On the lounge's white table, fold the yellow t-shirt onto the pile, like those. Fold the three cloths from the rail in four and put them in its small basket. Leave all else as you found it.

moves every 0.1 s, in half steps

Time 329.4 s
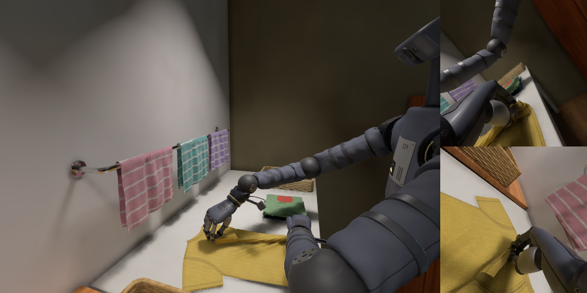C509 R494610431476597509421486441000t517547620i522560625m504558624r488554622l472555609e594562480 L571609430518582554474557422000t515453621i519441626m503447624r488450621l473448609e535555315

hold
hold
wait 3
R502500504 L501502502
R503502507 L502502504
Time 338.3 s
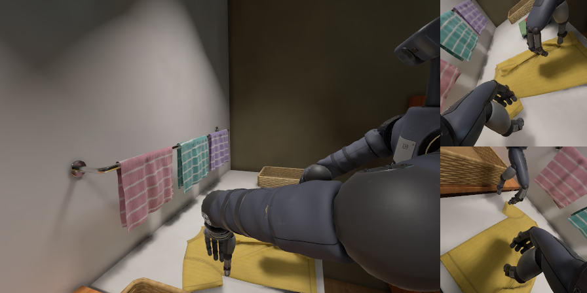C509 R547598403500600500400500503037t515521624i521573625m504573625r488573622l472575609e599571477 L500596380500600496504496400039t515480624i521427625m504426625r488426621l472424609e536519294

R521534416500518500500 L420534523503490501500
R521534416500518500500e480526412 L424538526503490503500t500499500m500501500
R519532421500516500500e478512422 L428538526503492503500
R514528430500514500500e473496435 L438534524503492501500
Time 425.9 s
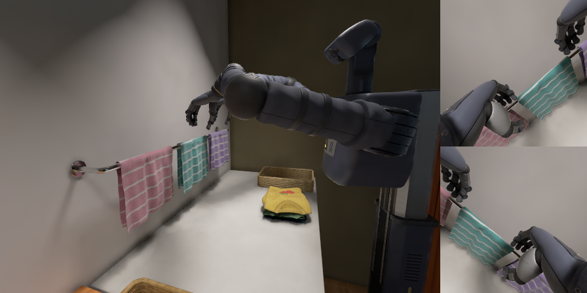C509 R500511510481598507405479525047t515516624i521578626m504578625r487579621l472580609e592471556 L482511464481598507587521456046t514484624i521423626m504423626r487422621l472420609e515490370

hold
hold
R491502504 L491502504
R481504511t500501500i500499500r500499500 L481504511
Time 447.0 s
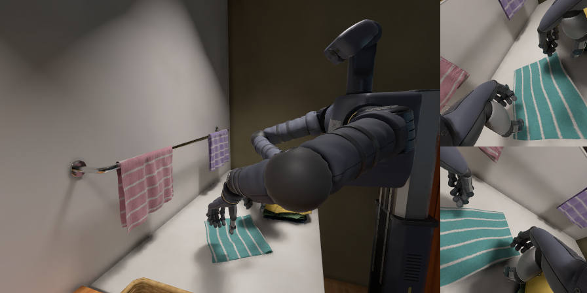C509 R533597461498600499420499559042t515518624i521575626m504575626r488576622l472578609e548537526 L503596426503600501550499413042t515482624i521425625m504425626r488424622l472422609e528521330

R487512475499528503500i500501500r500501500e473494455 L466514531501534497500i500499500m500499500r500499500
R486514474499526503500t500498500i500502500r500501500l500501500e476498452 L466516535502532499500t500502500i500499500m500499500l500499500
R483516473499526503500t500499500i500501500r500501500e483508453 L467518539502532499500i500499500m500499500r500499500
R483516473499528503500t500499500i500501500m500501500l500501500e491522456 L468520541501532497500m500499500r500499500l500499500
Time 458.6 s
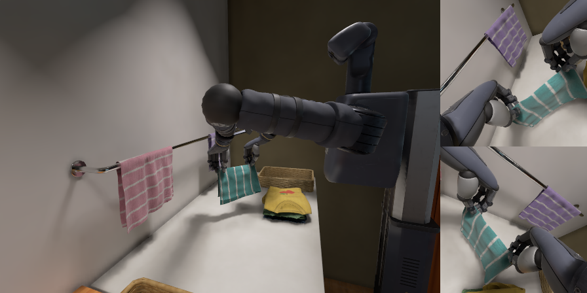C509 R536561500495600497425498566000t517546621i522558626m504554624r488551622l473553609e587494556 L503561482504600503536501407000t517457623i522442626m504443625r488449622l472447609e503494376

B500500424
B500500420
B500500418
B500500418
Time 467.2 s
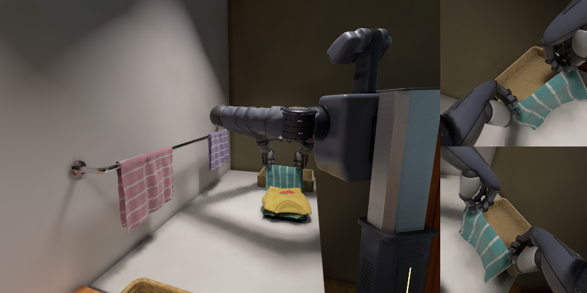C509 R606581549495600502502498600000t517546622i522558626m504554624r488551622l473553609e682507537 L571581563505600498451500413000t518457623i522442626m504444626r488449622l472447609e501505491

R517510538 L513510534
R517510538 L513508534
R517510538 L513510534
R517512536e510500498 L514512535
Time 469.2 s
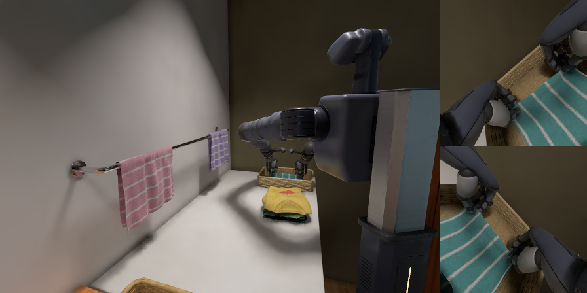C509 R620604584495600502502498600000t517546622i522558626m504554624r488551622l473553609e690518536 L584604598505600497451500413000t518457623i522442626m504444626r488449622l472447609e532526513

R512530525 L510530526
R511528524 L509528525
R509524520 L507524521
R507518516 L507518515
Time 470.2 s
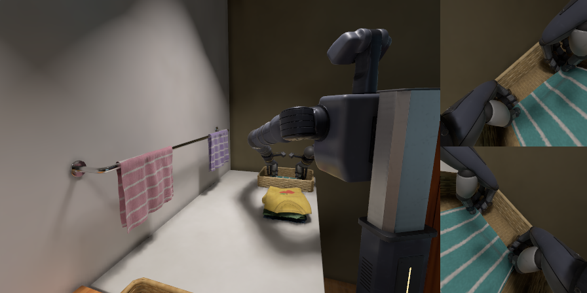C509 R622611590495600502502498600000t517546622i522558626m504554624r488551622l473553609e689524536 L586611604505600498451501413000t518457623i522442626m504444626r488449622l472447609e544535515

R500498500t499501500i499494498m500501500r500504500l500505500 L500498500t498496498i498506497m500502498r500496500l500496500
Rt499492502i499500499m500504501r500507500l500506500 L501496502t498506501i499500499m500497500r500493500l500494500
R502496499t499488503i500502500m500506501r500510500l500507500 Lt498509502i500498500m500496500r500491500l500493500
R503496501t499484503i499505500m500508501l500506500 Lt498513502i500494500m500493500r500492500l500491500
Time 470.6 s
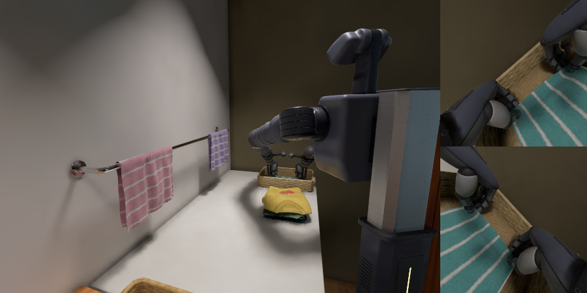C509 R622611590495600502502498600006t515537624i521559625m504559625r488559622l473559609e689523536 L586611604505600498451501413007t516463624i521442625m504441625r488442622l472441609e544535515

Rt499491501i500504500m500504500r500505500l500506500 L502498499t499508501i500495500m500496500
Rt500493500i500506500m500506500r500506500l500507500 L502496499t500507500i500494500m500494500r500493500l500493500
R498496501t500498500i500502500m500502500r500504500l500505500 L500496500t500502500i500497500m500498500r500496500
Rt500495500i500506500m500506500r500506500l500507500 Lt500505500i500495500m500494500r500494500l500494500
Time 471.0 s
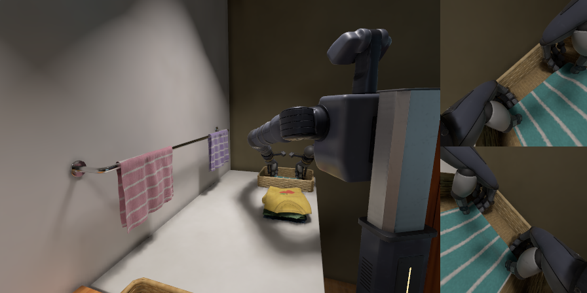C509 R622610590495600502502498600021t515529625i521564626m504564625r488565622l472567609e689523536 L586610604505600498451501413021t515471625i521435625m504435625r488435622l472433609e544534516

R500494500t500497500i500503500m500503500l500504500 L500496500t500503500i500497500m500497500r500497500l500497500
R500488500t500496500i500504500m500504500r500504500l500504500 L500488500t500504500i500496500m500496500r500496500l500496500
R500476500t500497500m500503500r500503500 L500476500t500503500i500497500m500497500r500497500l500497500
R499462498i500502500l500502500e503472503 L500462500
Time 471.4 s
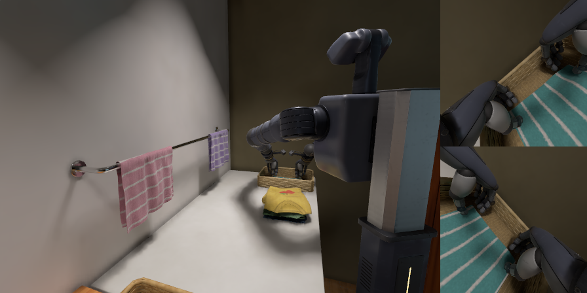C509 R622607590495600502502498600029t515525624i521569626m504569625r488570622l472571609e690522536 L586607604505600498451501413029t515475625i521431625m504431625r488430622l472428609e543533516

R499450498t500497500i500503500m500503500r500503500l500503500 L501450497t500503500i500497500m500497500r500497500l500497500
R500446496501502497500t500497500i500503500m500503500r500503500l500504500 L498446495503496501500t500503500i500497500m500497500r500497500l500497500
R499448492503506497500t500497500i500503500m500503500r500503500 L495446494504494500500t500504500i500497500m500497500r500497500l500497500e463448497
R497446488505506496500t500496500i500503500m500503500r500503500l500503500 L494446492504494500500t500504500i500497500m500497500r500497500l500497500
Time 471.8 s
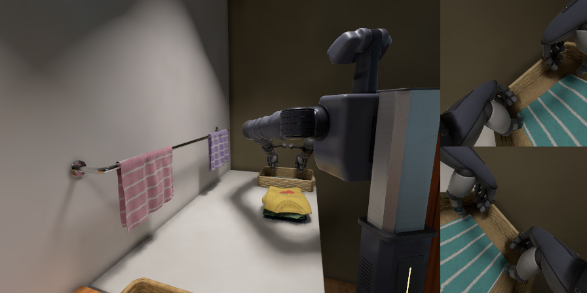C509 R622595589496600504505496600036t515522624i521572626m504573625r488573622l472575609e692515536 L586595603505600500453503412036t515479625i521427625m504427625r487427622l472425609e537524516

R499448487503506497500i500503500m500503500r500503500l500503500e503468501 L493448490504494498500t500504500i500497500m500497500r500497500l500497500
R499452487504506498500t500497500i500503500 L492452488504494498500l500497500
R499458487502504499500t500498500m500502500r500502500l500502500 L493458490t500502500i500498500m500498500r500498500
R499468492501504497500i500502500 L497468493503498501500
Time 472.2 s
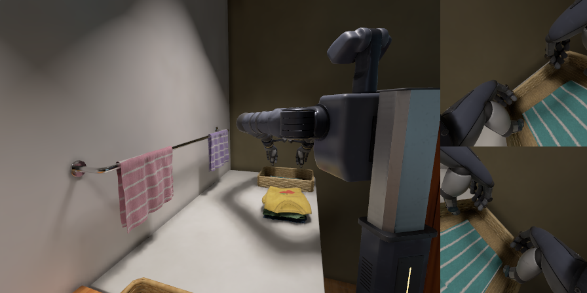C509 R622585587498600506508494599042t514518624i521575626m504576625r488576622l472578609e693509536 L584585601505600503457505410042t515482625i521425625m504424625r487424622l472422610e531515514

R500478496i500501500 L498478495
R498490496 L498490496500498500500
hold
R500500500
hold
R502498499 L500498500
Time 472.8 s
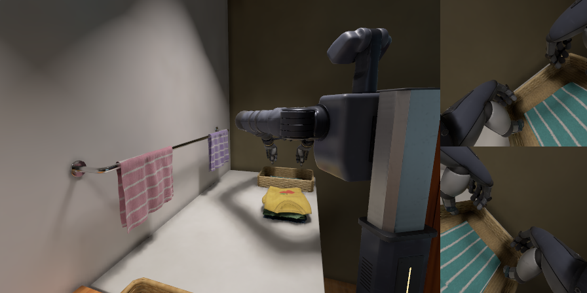C509 R622583586499600506509494599043t514518624i521576626m504576625r488576622l472578609e693507536 L584583601505600504458505410043t515482625i521424625m504424625r487424622l472422610e529512514

R508486499500496500500 L499484494500494500500
R516468497500490500500e523474492 L498468486500488500500
R525448497502484499500e540460486 L499448474503480501500e484442490
R531432497502480499500 L502432466503476501500e482428484
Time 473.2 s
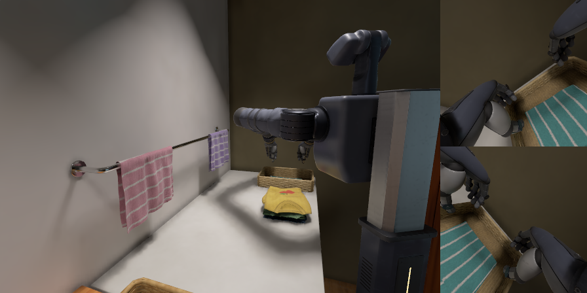C509 R625578586499600506503494600043t514518624i521576626m504576625r488576622l472578609e698503534 L584578598504600504465506406043t515482625i521424625m504424625r487424622l472422610e527506512

R530424498502480499500 L506422464503476501500e486430484
R527426497500482500500 L507428462501476502500e488444483
R524426500500482500500 L508426465500478500500e493446484
R522428501499482498500 L508428465500478500500e497448484
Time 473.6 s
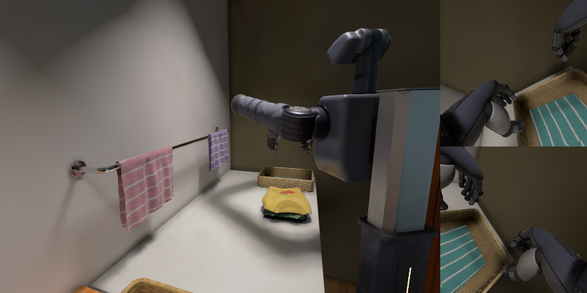C509 R631560586498600507487493599043t514518624i521576626m504576625r488576622l472578609e710492528 L585560590503600507484507402043t515482625i521424625m504424625r487424622l472422610e524490508

R521428502501480497500 L510428465501476502500e502450486
R521426502502480499500 L511426462501474502500e507448486
R518428501503478501500 L514428463501474502500e514448487
R516428502503478501500 L516430462501474502500e518450487
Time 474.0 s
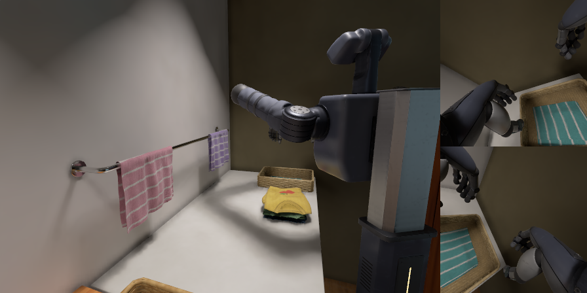C509 R635546586498600508474492596043t514518624i521576626m504576625r488576622l472578609e715488524 L588546583500600509501509400043t515482625i521424625m504424625r487424622l472422610e525481505

R516428502500478500500 L518430463499476503500e520450486
R514430502500480500500 L520428462498476501500e525450487
R512430503502480499500 L520430462500476500500
R512430503502480499500 L522430461501478502500
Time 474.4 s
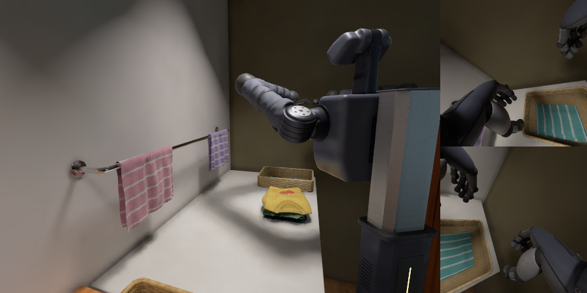C509 R638531587497600508459491591043t514518624i521576626m504576625r488576622l472578609e720484520 L592531575498600509519509402043t515482625i521424625m504424625r487424622l472422609e530471502

R512430503502480499500 L522432461501478502500
R512432501502482499500 L521432464501480502500
R510438502501484502500 L520438467501482502500e532458483
R508444503501486502500 L517444470501484502500e531460481
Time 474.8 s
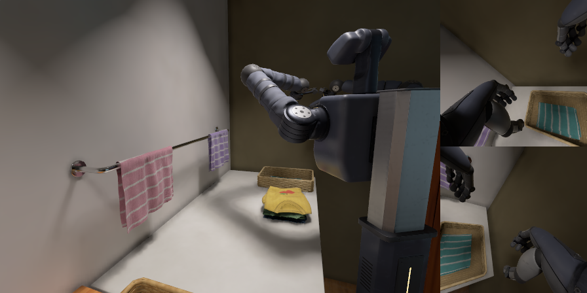C509 R640516587495599509447490584043t514518624i521576626m504576625r488576622l472578609e722482518 L596516567496599509533510406043t515482625i521424625m504424625r487424622l472422610e536462499

R507458501500490500500 L513458476500488500500
R503472501502492499500 L510472484500492500500
R501486502 L504484494
L499496498498498501500
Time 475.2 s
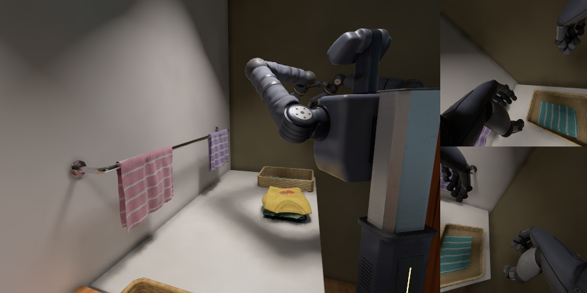C509 R641510588495599509442489581043t514518624i521576626m504576625r488576622l472578609e722481517 L599510563495599510539511409043t515482625i521424625m504424625r487424622l472422609e540458497

hold
L500500500500500500500
hold
hold
B500500503
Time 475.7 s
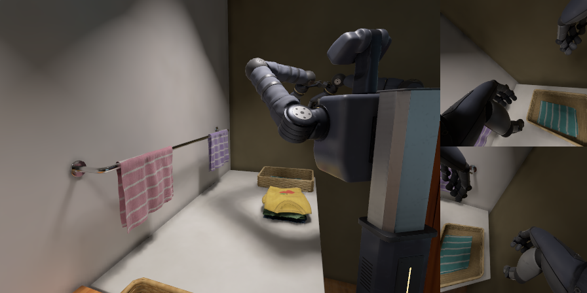C509 R641510588495599509442489581043t514518624i521576626m504576625r488576622l472578609e722481517 L598510563495599509540511409043t515482625i521424625m504424625r487424622l472422610e540458497

B500500511
B500500524
R496500500 B500500538
R491500500 L493500499 B500500549
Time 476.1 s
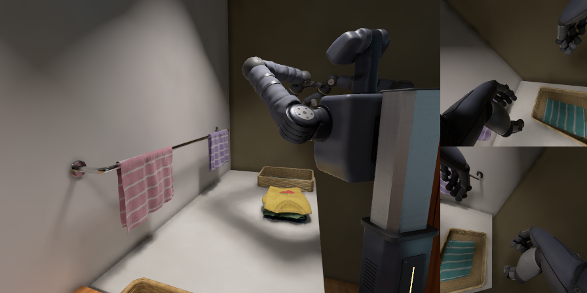C509 R629510589494599509436489576043t514518624i521576626m504576625r488576622l472578609e716481523 L588510561494599509547511412043t515482625i521424625m504424625r487424622l472422609e536458492

B500500559
B500500566
L499500498 B500500573
R499498498 B500500576
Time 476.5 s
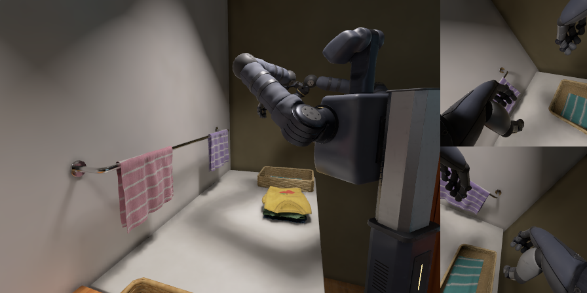C509 R596510587492599507422489561043t514518624i521576626m504576625r488576622l472578609e696481539 L562510551492599507564510423043t515482625i521424625m504424625r487424622l472422609e525458474

B500500578
L497500499 B500500577
B500500575
B500500570
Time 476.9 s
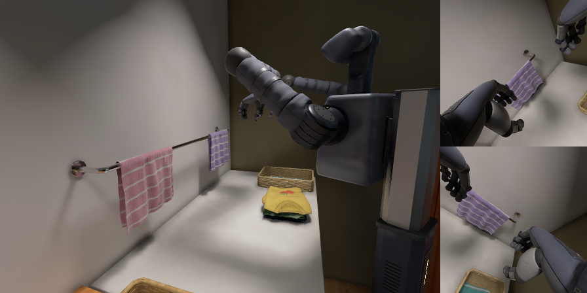C509 R557510575491599505409489540043t514518624i521576626m504576625r488576622l472578609e662481555 L533510532491599505581510442043t515482625i521424625m504424625r487424622l472422610e517458445

B500500563
B500500553
R503500501 B500500543
L503498503 B500500531
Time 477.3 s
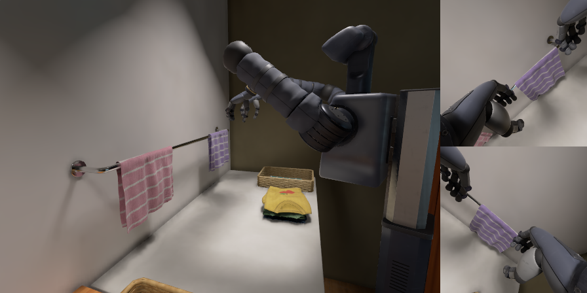C509 R540510565490599504405489528043t514518624i521576626m504576625r488576622l472578609e648481559 L521510520490599504587510452043t515482625i521424625m504424625r487424622l472422610e516458433

R505500502 B500500519
L505500502
R505500502
R503500503
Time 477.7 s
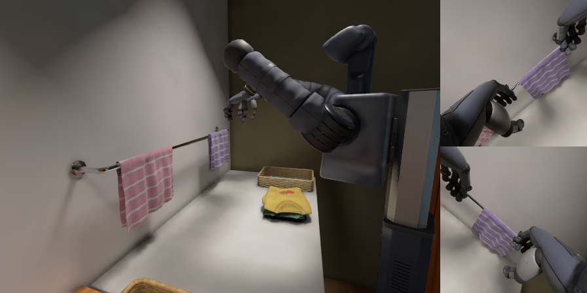C509 R537510564490599504404489526043t514518624i521576626m504576625r488576622l472578609e644481560 L520510518490599504588510454043t515482625i521424625m504424625r487424622l472422610e516458429

hold
hold
hold
L500500500
hold
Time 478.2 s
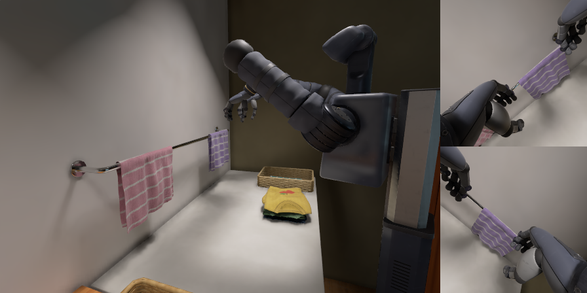C509 R537510564490599504404489526043t514518624i521576626m504576625r488576622l472578609e644481560 L520510518490599504588510454043t515482625i521424625m504424625r487424622l472422610e516458429

hold
hold
R493500510 L493500510
R483500521 L485500520
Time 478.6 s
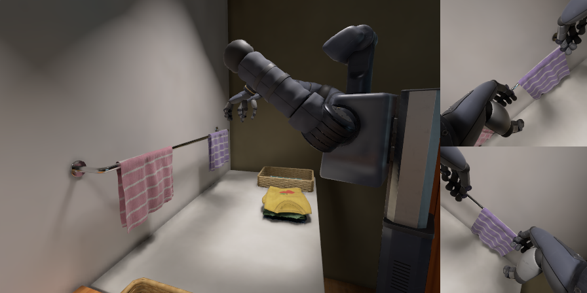C509 R537510565490599504404489526043t514518624i521576626m504576625r488576622l472578609e644481560 L519510519490599504588511454043t515482625i521424625m504424625r487424622l472422610e516458430

R474502534 L474502536
R466504542501500502500 L466504546501500502500
R462504546 L462506548
R460506542 L461506544501500502500
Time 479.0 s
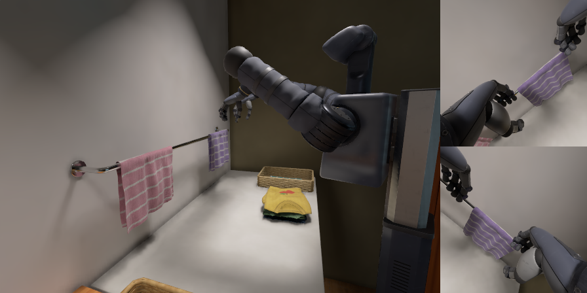C509 R530510573489599504404489526043t514518624i521576626m504576625r488576622l472578609e637483560 L513510527490599504588511454043t515482625i521424625m504424625r487424622l472422609e516462436

R458506539 L459506541e506516528
R456506538501500502500 L456506540e505516526
R453508537 L456508538503500503500e503520525
R452512535503498501500 L453512537e500522524
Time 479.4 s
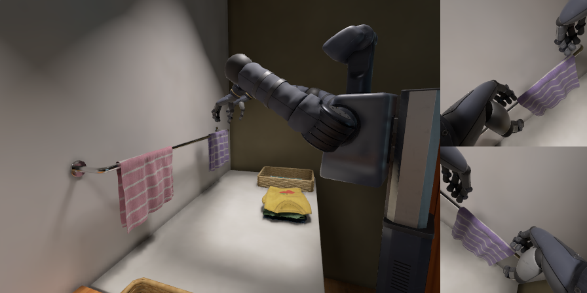C509 R521512581489599504404488526043t514518624i521576626m504576625r488576622l472578609e625485558 L503512536489599504588512454043t515482625i521424625m504424625r487424622l472422609e517466442

R452516530503498501500 L451516533501502502500
R452516530 L453518532
R454524530502500504500 L456524529501502502500
R459532525502498504500 L459530525
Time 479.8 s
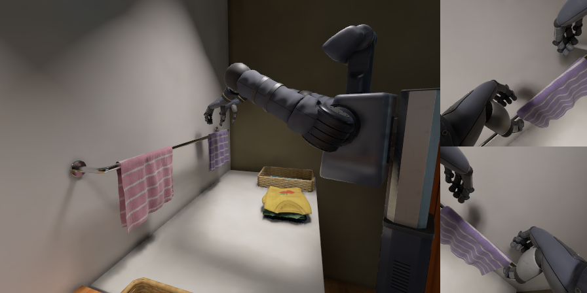C509 R510516587488599505404487525043t515518624i521576626m504576625r488576622l472578609e613489554 L493516543488599504587513453043t515482625i521424625m504424625r487424622l472422609e516472447

R471542518 L471542518501500502500
R483550510e483520497 L483550510
R494552505 L493552503
R496546502 L496546502e494514501
